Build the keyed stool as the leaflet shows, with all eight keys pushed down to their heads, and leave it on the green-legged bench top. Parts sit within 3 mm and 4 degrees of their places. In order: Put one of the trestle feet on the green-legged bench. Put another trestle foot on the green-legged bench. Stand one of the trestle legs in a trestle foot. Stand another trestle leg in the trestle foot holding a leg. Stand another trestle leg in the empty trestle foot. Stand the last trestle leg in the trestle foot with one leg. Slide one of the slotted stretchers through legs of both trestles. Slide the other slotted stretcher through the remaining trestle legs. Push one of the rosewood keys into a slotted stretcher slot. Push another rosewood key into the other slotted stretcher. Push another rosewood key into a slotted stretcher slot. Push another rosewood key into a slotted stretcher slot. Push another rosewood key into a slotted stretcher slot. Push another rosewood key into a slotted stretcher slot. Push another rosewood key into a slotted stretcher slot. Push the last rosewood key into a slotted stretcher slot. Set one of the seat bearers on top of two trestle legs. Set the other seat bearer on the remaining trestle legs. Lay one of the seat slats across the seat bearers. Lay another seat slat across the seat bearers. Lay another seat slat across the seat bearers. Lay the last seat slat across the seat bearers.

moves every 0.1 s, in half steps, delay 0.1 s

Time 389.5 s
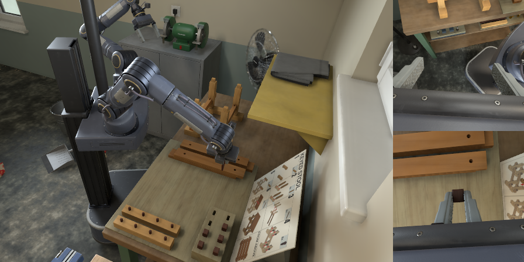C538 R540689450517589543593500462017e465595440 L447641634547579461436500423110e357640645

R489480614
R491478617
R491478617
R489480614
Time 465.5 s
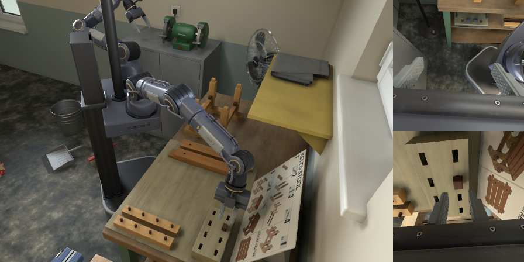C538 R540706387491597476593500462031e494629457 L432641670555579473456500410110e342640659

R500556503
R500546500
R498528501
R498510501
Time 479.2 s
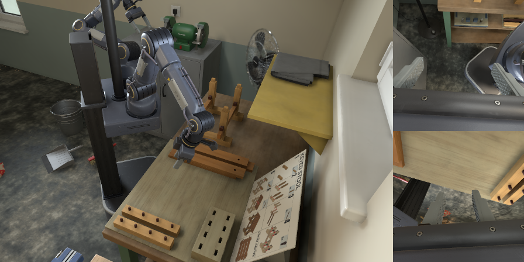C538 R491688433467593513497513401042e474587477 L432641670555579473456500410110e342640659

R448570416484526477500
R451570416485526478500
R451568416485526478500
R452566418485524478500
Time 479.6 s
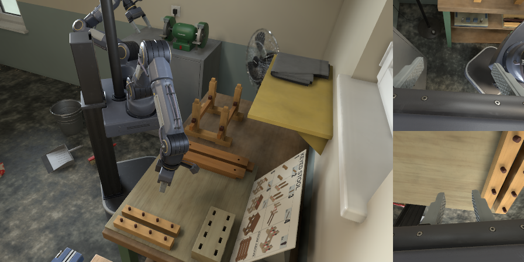C538 R480704414485599508477504403042e472596465 L432641670555579473456500410110e342640659

R454562424487522480500
R463552438489520483500
R478532459493514488500
R492514483
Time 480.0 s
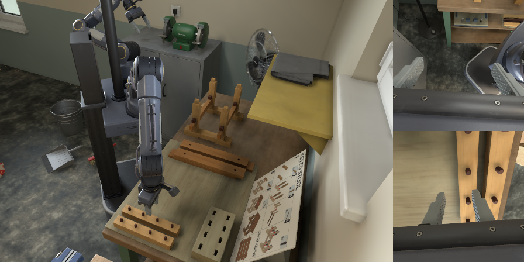C538 R472715401497600502464501407042e467603458 L432641670555579473456500410110e342640659

hold
hold
R501498502
hold
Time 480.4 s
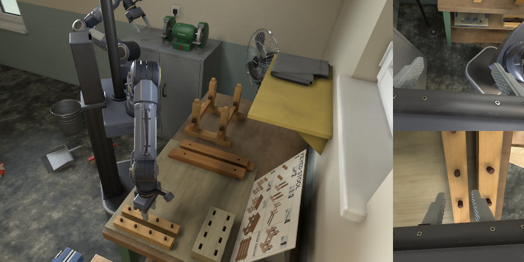C538 R471717399500600500462500408042e466605456 L432641670555579473456500410110e342640659

R500500500
R504508499
R507518497499498498500
R506530498
R502538499
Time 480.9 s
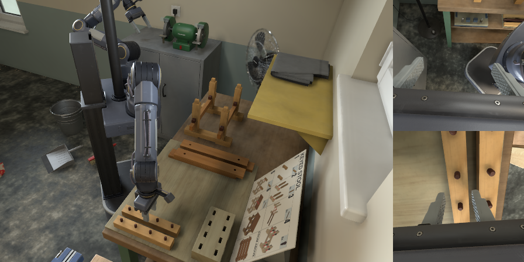C538 R471718398500600500462500407042e466606455 L432641670555579473456500410110e342640659

R500544500
R500538500
R501524502
R500508500
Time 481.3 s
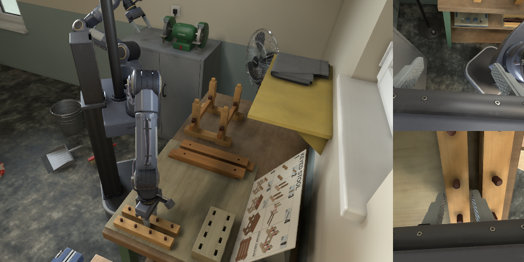C538 R471727398500600500463500407042e467612452 L432641670555579473456500410110e342640659

hold
R498498501500500500460
R501498502500500500460
R501498502500500500460
hold
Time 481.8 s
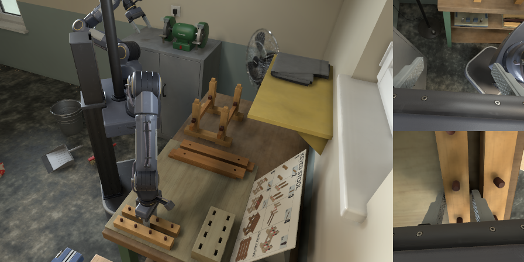C538 R471728398500600500463500407042e467612452 L432641670555579473456500410110e342640659

hold
R500500500500500500466
hold
hold
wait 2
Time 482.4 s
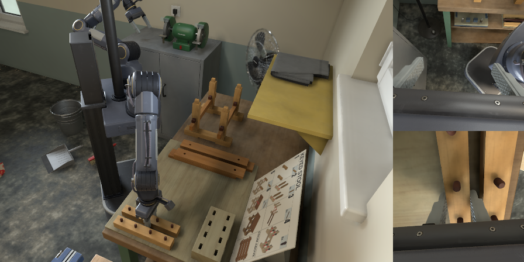C538 R471728398500600500463500407034e467612452 L432641670555579473456500410110e342640659

R501468502
R502436506
R513420533
R528426567
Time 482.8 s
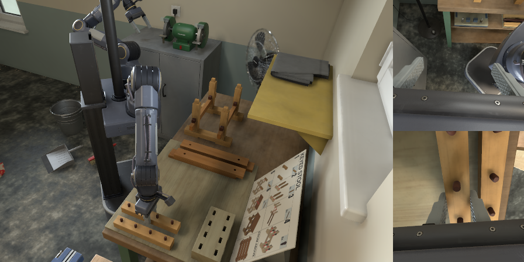C538 R472718400501600500463500407034e467605456 L432641670555579473456500410110e342640659

R541440593
R546450602
R547456606
R545458605
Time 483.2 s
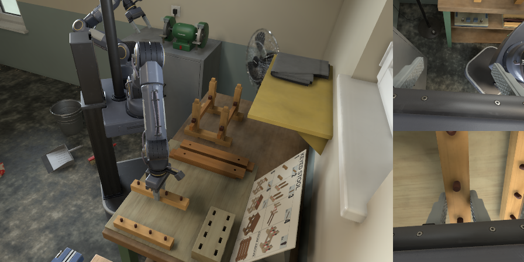C538 R481707420500600499463499407034e468590471 L432641670555579474457500410110e342640659

R547458606
R547458603
R547456606
R547458606
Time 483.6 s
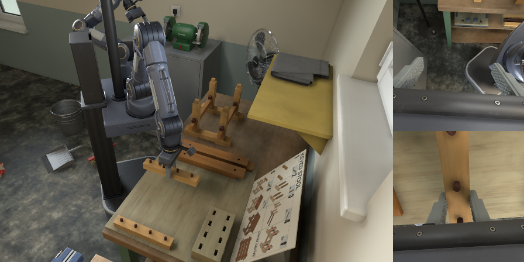C538 R489700438500600499463499407034e467582482 L432641670555579474457500410110e342640659

R547458606
R547458603
R547458603
R545458605
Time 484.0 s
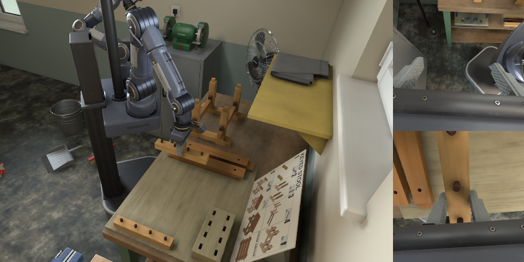C538 R500690463500600499463499407034e458574496 L432641670555579473457500410110e342640659

R544460603500502500500
R547458603
R547458603
R546460602503500500500
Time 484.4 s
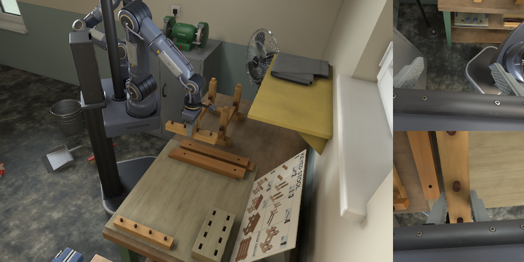C538 R508683481500600498462499407034e453572500 L432641670555579473457500410110e342640659

R545460605
R547460606
R546462609
R545466607
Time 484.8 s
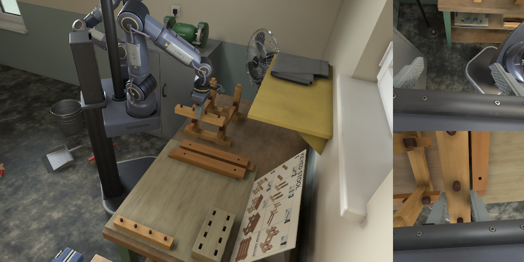C538 R518674505500600499462499407034e453573498 L432641671555579473457500410110e342640659

R543472612
R540480614
R538486615e581524479
R537490614
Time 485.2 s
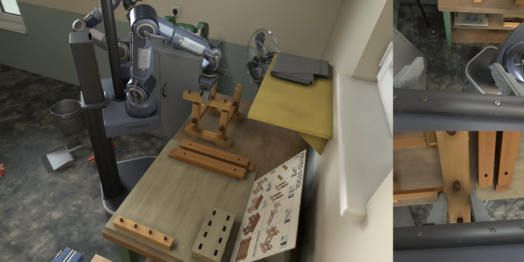C538 R525670526500600499462499407034e461575495 L432641671555579473457500410110e342640659

R537494614
R538494618
R540496614
R540496611
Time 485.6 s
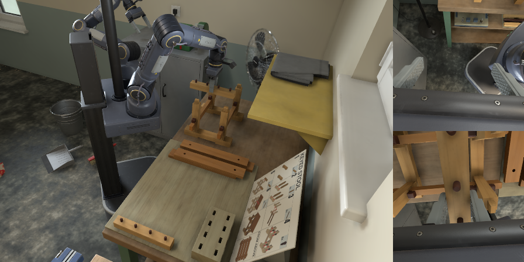C538 R533668549500600499462499407034e482581494 L432641671555579473457500410110e342640659

R542498610
R541498608
R534498591e564536561
R527496573
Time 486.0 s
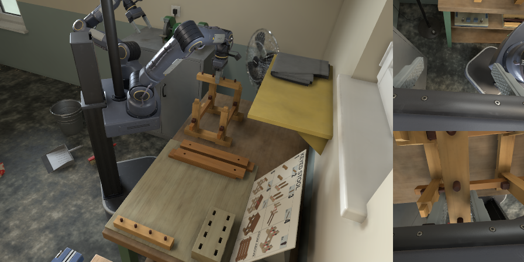C538 R543668574500600499462499407034e503591509 L432641671555579473457500410110e342640659

R516498539
hold
hold
hold
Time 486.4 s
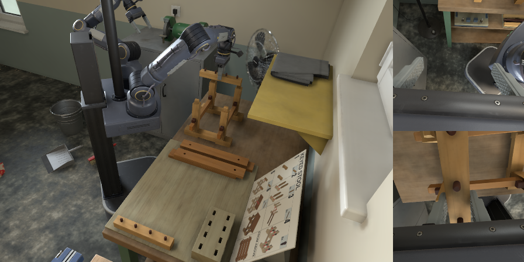C538 R545668579500600499462500407034e507593513 L432641671555579473456500410110e342640659

R499498498
hold
R505498503
R519498511
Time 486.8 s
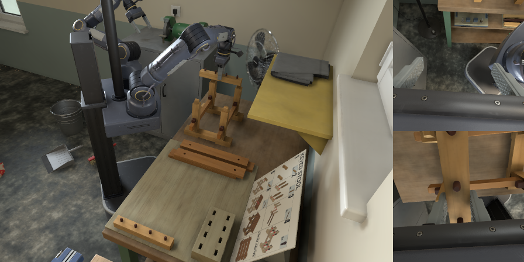C538 R545668579500600500462500407034e507593513 L432641671555579473456500410110e342640659

R532500521
R538502526
R534504524
R527510517
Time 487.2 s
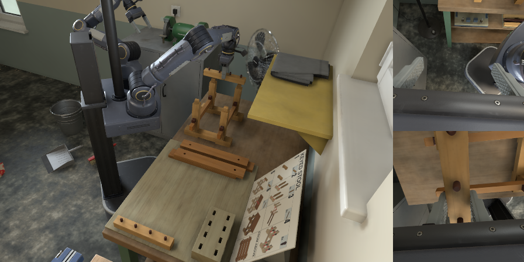C538 R551669584500600500462499407034e510596518 L432641671555579473457500410110e342640659

R515516509
R507520502
R500522497
R498526497
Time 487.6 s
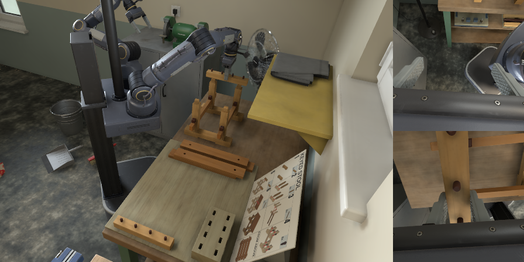C538 R555673586500600499462500407034e514600521 L432641671555579473456500410110e342640659

R499528498
R499528498e510512497
R499522498e509510495
hold
